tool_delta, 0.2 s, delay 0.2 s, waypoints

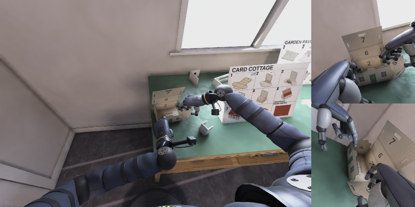R 172 556 417, -10 99 4, -94 -10 33, 27, tips 16 17 107, 16 76 107, 6 44 74, -10 40 66, -21 39 59. L 62 540 323, 28 82 50, 37 39 -84, 54, tips 15 0 125, 15 -95 125, 6 -44 74, -10 -40 66, -22 -39 59. Base. Head -10 49. Camera 590, 0 75 66, 100 0 0

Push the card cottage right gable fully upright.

R504508495500500498499t501500499i500500500m500500499r500500500l500500500 L499500502499499500498t500500500i500504500m500500501r500500501l500500501 B500500500
